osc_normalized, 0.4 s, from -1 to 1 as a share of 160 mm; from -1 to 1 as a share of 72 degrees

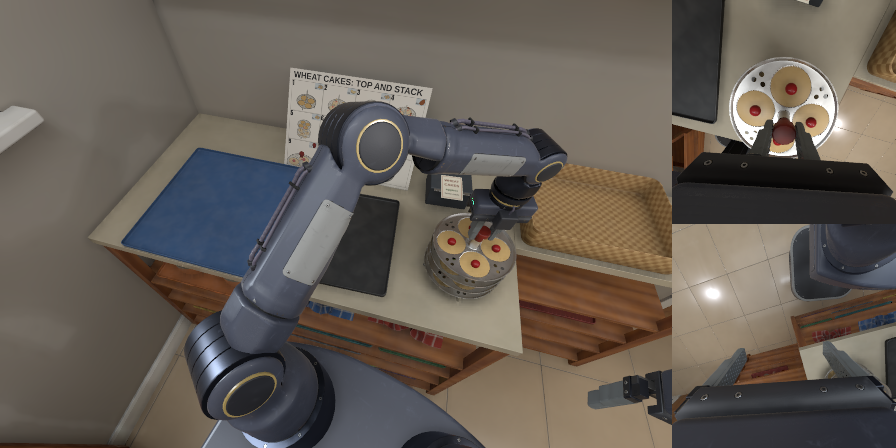R 243 -315 266, 0 0 -100, 0 100 0, 110. L 525 -80 173, 0 0 -100, 40 -91 0, 30. Base. Head 27 54. Camera 37 32 739, 52 27 -81, 45 -89 0

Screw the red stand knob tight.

[0.000, 0.000, 0.000, 0.000, 0.000, 0.000, -1.00, 0.002, -0.003, -0.001, -0.001, 0.000, -0.677, 0.59, 0.000, 0.000, 0.000, 0.000, 0.000]
